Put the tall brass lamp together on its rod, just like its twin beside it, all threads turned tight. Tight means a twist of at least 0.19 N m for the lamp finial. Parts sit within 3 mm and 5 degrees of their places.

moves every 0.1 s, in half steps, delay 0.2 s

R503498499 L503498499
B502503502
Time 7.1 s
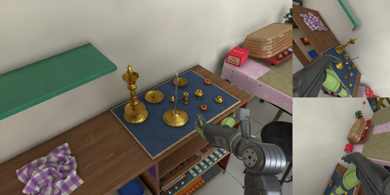C542 R650628461408518536540529587096t515488623i521606624m504606625r487607622l472604602e712683419 L547628371531524592589459481096t515512623i521394624m504394625r487393622l472396602e553655263

B507511507
B513521514
B520532521
B525541528
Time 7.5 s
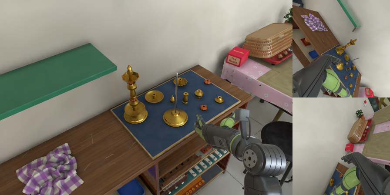C542 R644628461408518534538529588096t515488623i521606624m504606625r487607622l472604602e705683420 L543628368529524593590459483096t515512623i521394624m504394625r487393622l472396602e549655261

B530549532
B532553535
B533556537
B533555537
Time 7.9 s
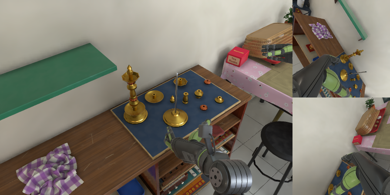C542 R607628457405518525530529591096t515488623i521606624m504606625r487607622l472604602e673683423 L515628356520524595591459491096t515512623i521394624m504394625r487393622l472396602e532656250

B532553536
B530549533
B526543529
B521535523
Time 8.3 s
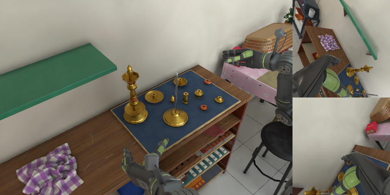C542 R565628449403519515520529594096t515488623i521606624m504606625r487607622l472604602e636683422 L485629339510524597591459501096t515512623i521394624m504394625r487393622l472396602e514655235

B516525517
B509515510
hold
hold
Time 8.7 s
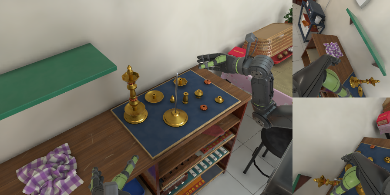C542 R545628442402519510515528595096t515488623i521606624m504606625r487607622l472604602e617683419 L471629328505524597591459505096t515512623i521394624m504394625r487393622l472396602e506655226

hold
hold
hold
hold
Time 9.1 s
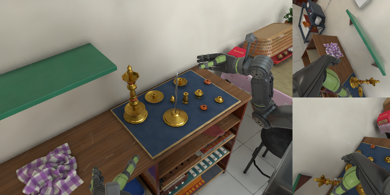C542 R547628443402518510515529595096t515488623i521606624m504606625r487607622l472604602e617683419 L473628329505524597591459506096t515512623i521394624m504394625r487393622l472396602e506655226

L500498500
hold
hold
hold
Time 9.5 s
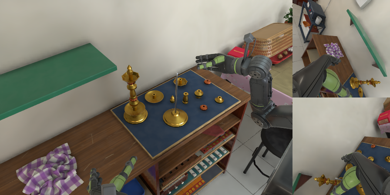C542 R546628443402518510515529595096t515488623i521606624m504606625r487607622l472604602e617683419 L471628328505524597591459506096t515512623i521394624m504394625r487393622l472396602e506655226

Ri498500500m500487500r500495501
Ri496500500m500461491r500472499l501485506
Ri495500500m501444468r501440477l505454502
Rm502455454r502442452l507437477
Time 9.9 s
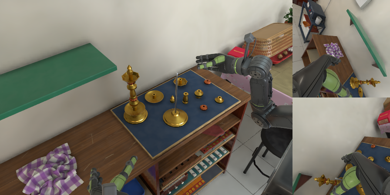C542 R546628443402518510515529595094t515488623i519606624m504589624r487597623l472601604e617683419 L472628328505524597591459506096t515512623i521394624m504394625r487393622l472396602e506655226

Ri498500500m502478461r505468448l506454454
Rr502494469l504483458
Rr500500490l501499481
Rm500500498r500500498l500502495
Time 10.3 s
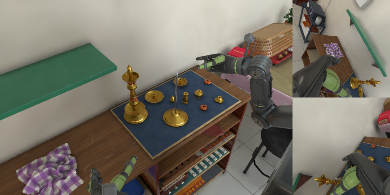C542 R546628443402518510515529595072t515488623i516605624m506544576r490540569l478538566e617683419 L472628328505524597591459506096t515512623i521394624m504394625r487393622l472396602e506655226

R502506508501500498500t500509501i500491501r500500498l501501497
R499520525503496495500t500512501i500489501
R495538546505492489500t500513501i500487500r500500499
R489554564507488481500t500510497i500487490
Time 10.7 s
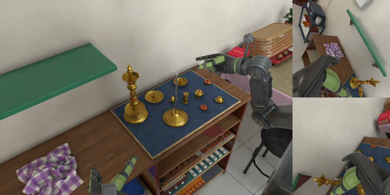C542 R545630445402520509514527595060t515496624i515597625m506544574r490540566l479539560e619684419 L472628328505524597591459506096t515512623i521394624m504394625r487393622l472396602e506655226

R482564571510484476500t500511490i500486484
R476568570511484474500t501513483i501489485
R471570566511484474500i501490492
R464572562511484471500t500510491i500496497
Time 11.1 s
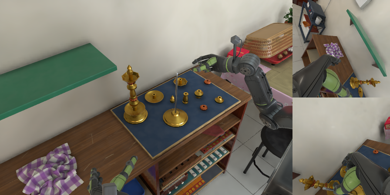C542 R542644459407536500508519598035t516512615i516579610m506544574r490540566l479539560e628684419 L472628328505524597591459506096t515512623i521394624m504394625r487393622l472396602e506655226

R460570560512484472500t499503497i500496499
R454570556512482472500t500504499
R450572551512482472500i500496499m500500499
R445570546512484472500t501500500i500499500m500500499
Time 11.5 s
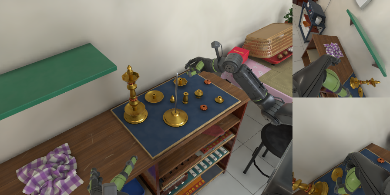C542 R533660471416554492498511599024t516519607i517573607m506544574r490540566l479539560e627680423 L472628328505524597591459506096t515512623i521394624m504394625r487393622l472396602e506655226

R440570543512484472500t500503499i500496499
R436570538512482472500t500501500i500501501m500500501
R432570533512482472500t500503499i500497499m500499500
R429566527512484472500t500500501i499502501m500500501
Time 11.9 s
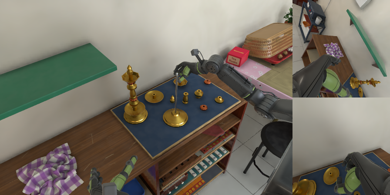C542 R522677481431571487486504599020t516522606i517570607m506544574r490540566l479539560e618675426 L472628328505524597591459506096t515512623i521394624m504394625r487393622l472396602e506655226

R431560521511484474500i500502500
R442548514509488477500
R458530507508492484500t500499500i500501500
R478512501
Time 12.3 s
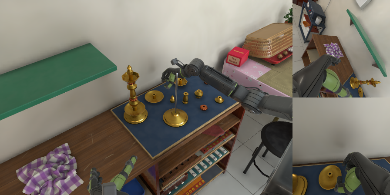C542 R509691486447584485475501597021t516522607i517572607m506544575r490540566l479539560e602668427 L471628329505524597591459506096t515512623i521394624m504394625r487393622l472396602e506655226

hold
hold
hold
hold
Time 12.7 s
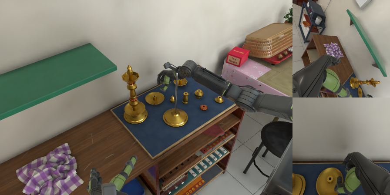C542 R506693487450586486474500596022t516521607i517572608m506544575r490540566l479539560e599666427 L472628328505524597591459506096t515512623i521394624m504394625r487393622l472396602e506655226

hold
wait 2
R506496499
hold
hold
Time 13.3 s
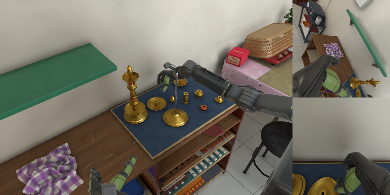C542 R506693487450586486474500597022t516521607i517572608m506544575r490540566l479539560e599666427 L471628328505524597591459506096t515512623i521394624m504394625r487393622l472396602e506655226

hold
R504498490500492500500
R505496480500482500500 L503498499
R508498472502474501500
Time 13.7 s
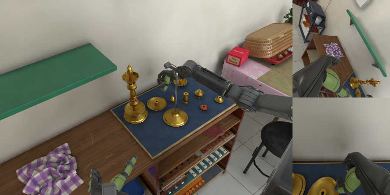C542 R506692486450586486473500596022t516521607i517572608m506544575r490540566l479539560e599667427 L471628328505524597591459506096t515512623i521394624m504394625r487393622l472396602e506655226

R508498468502468501500
R508498465500466500500
R507498466500466500500
R506500471500470500500
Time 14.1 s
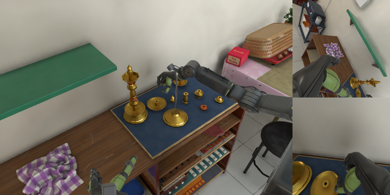C542 R507692480454586477454499589022t516521607i517572608m506544575r490540566l479539560e603668427 L472628328505524597591459506096t515512623i521394624m504394625r487393622l472396602e506655226

R505498477499478502500
R503498488499488502500
Re504494505
hold
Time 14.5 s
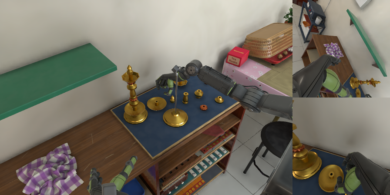C542 R508693474459586468438500579022t516521607i517572608m506544575r490540566l479539560e604668428 L471628328505524597591459506096t515512623i521394624m504394625r487393622l472396602e506655226

hold
R503498499
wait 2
R490530489
R478558479
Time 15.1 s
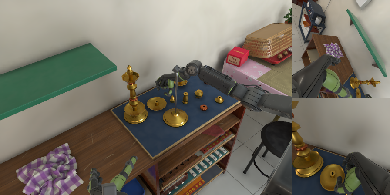C542 R508693473459586468438500578022t516521607i517572608m506544575r490540566l479539560e605667428 L471628328505524597591459506096t515512623i521394624m504394625r487393622l472396602e506655226

R472564473498500499500
R474546477t501505500i500495500
R483530482
R492516490i501495500
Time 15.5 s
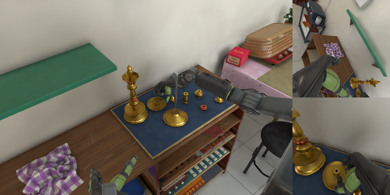C542 R503703469460585467437500578021t516521607i517572608m506544575r490540566l479539560e601671424 L471628328505524597591459506096t515512623i521394624m504394625r487393622l472396602e506655226

Rt500502500i500495500
Ri500495500
Rt500502500i499500500
Rt501503500i500501500
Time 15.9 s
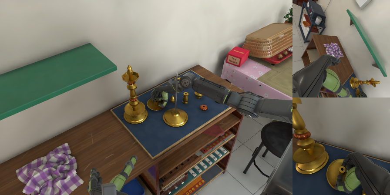C542 R501707468460585467438500578013t517527607i517566608m506544575r490540566l479539560e600672423 L471628328505524597591459506096t515512623i521394624m504394625r487393622l472396602e506655226

R503498499t501504500
Rt500504500
hold
Rt500503500
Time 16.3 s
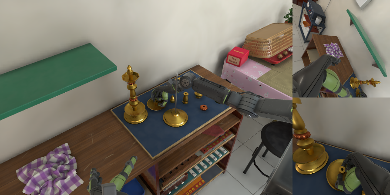C542 R501707468460585467438500578010t518530607i517566608m506544575r490540566l479539560e600672423 L471628328505524597591459506096t515512623i521394624m504394625r487393622l472396602e506655226

R502494501t500501498i500496498m500500499
R504478505500502500500t501508495i502489495m500500497r500500497l500500498
R509456512500504500500t502514492i503484492
R518428528502508501500t502515492m500500497r500500497l501500497
R530408540502512501500t502516492i503485492m500500497r500500497
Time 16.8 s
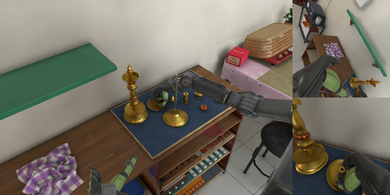C542 R501705468460586468438501579007t517532606i518564607m506544573r490540564l479539558e600671424 L471628328505524597591459506096t515512623i521394624m504394625r487393622l472396602e506655226

R536400544500514500500i503484492m500500497r500500497l501500498
R540402541500516500500m500500497r500500497l500500498
R543402536499516502500m500500497r500500497l500500498
R548402532499514502500
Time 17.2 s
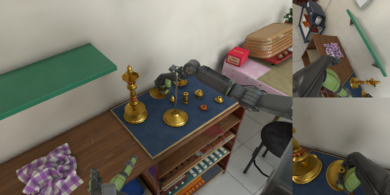C542 R507686477457586472446500584007t517532606i518564608m506544569r490540561l479539556e604664430 L472628328505524597591459506096t515512623i521394624m504394625r487393622l472396602e506656226

R552402523500514500500m500500497r500501498l500501498
R555402510500516500500
R558404494500516500500m500500497r499501498l500501498
R559408480500514500500e535474519
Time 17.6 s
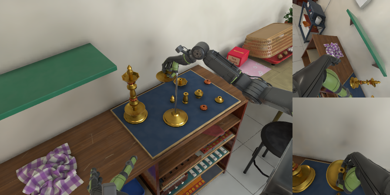C542 R517666483453586478456500590007t517532607i517564608m506544565r491540558l479540553e609658434 L471628329505524597591459506096t515512623i521394624m504394625r487393622l472396602e506656226

R559414461498514499500
R556424443498514499500m500501499r500502499l500501499
R551434426500514500500
R546448414500514500500
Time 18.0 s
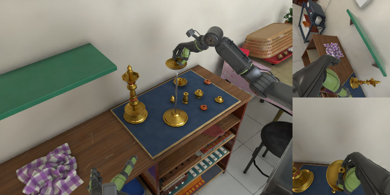C542 R529648477451585483467500594007t517532607i517564608m506544563r490541557l479541552e617654438 L472628329505524597591459506096t515512623i521394624m504394625r487393622l472396602e506655226

R540460405498514499500
R533468401498514499500e504488505
R521476412498510499500e514474511
R512484435e518466513
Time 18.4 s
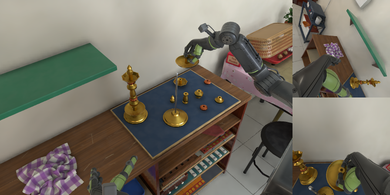C542 R538638459449585489478500598007t517532607i518564608m506545563r490543556l478542551e619653438 L472628328505524597591459506096t515512623i521394624m504394625r487393622l472396602e506655226

R506492464498500499500e509478508
Re505492503
R502498497
hold
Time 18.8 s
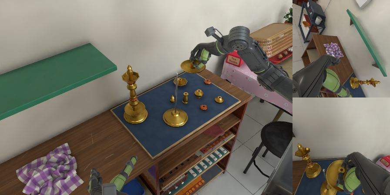C542 R541635448449585491482500598007t517532607i518564608m506545563r490543556l478542551e622649440 L472628328505524597591459506096t515512623i521394624m504394625r487393622l472396602e506655226

hold
hold
R481492493e485488502
R460490489502500501500e476478504
R450492486e464480501
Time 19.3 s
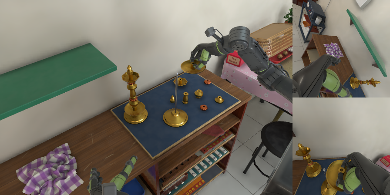C542 R540635448449585490482500598007t517532607i518564608m506545563r490543556l478542551e621648440 L472628328505524597591459506096t515512623i521394624m504394625r487393622l472396602e506655226

R450496486e455488496
R450496486
R455496486502500501500
R473502490
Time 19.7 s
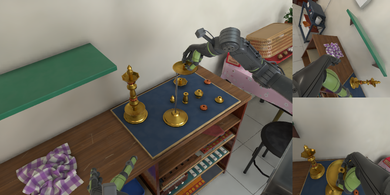C542 R529635445449585491482499598007t517532607i518564608m506545563r490543556l478542551e612645440 L471628328505524597591459506096t515512623i521394624m504394625r487393622l472396602e506655226

R490504496
R503506499
R504506500
R504508500
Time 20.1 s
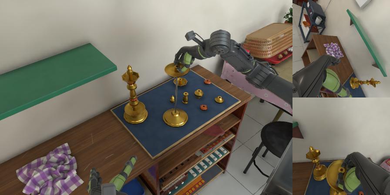C542 R523636443449585492482499598007t517532607i518564608m506545563r490543556l478542551e609645439 L471628328505524597591459506096t515512623i521394624m504394625r487393622l472396602e506655226

R503512499
R503508499
hold
hold
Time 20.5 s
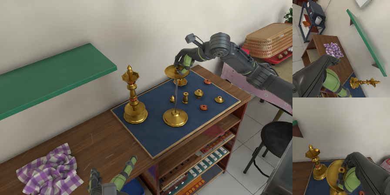C542 R523638443449585492482499598007t517532607i518564608m506545563r490543556l478542551e610647439 L471628328505524597591459506096t515512623i521394624m504394625r487393622l472396602e506655226

R503520499
R503546499
R503570499
R502582501
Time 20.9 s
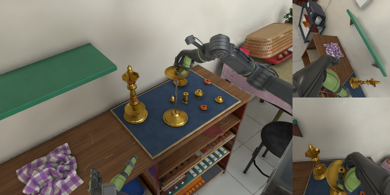C542 R523642443449585492482499598007t517532607i518564608m506545563r490543556l478542551e611650438 L471628328505524597591459506096t515512623i521394624m504394625r487393622l472396602e506655226

R503590499e537544490
R503590499e537540490
R503590499e533542485
R503590499e529540483
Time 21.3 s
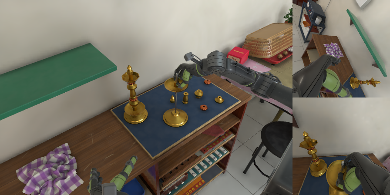C542 R523660443449585492481499598007t517532607i518564608m506545563r490543556l478542551e619659436 L471628328505524597591459506096t515512623i521394624m504394625r487393622l472396602e506655226

R503588499e528536482
R503590499e525534483
R502590501e523534481
R503586499t502512494i502487493e519532481
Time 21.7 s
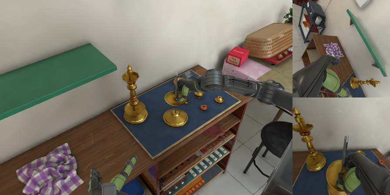C542 R523680443449585491481499598007t517532606i518564608m506545563r490543556l478542551e625668432 L471628328505524597591459506096t515512623i521394624m504394625r487393622l472396602e506655226

R503556499t501504498i501495498e510520487
R501524498t500499500i500501500
Rt500497500i500503500
R503498499t499495500i499506500
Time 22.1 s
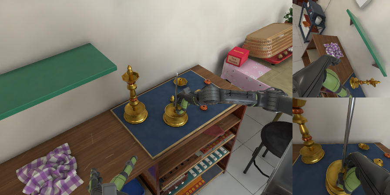C542 R523695443448585491481499598007t517532607i518564608m506545563r490543556l478542551e628672429 L471628328505524597591459506096t515512623i521394624m504394625r487393622l472396602e506655226

Rt500491501i499507499m500499505r500500503l500498504
Rt500494501i500504499m500499506r500499504l500499503
Rt500497500i500501500m500501507r500498507l501498506
Ri500499500m500500506r500499504
